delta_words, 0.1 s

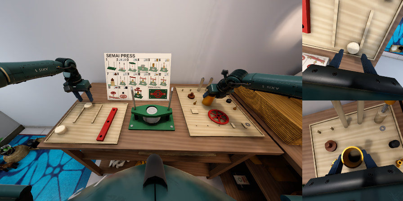R 364 396 482, 2 87 50, 100 -1 -2, 55. L -389 397 452, 1 100 0, -100 1 1, 54. Base. Head 2 42. Camera 465, 0 67 74, 100 0 0

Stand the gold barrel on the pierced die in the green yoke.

R right 1 up 4 tipaway 0 close 10 L right 0 B500500500
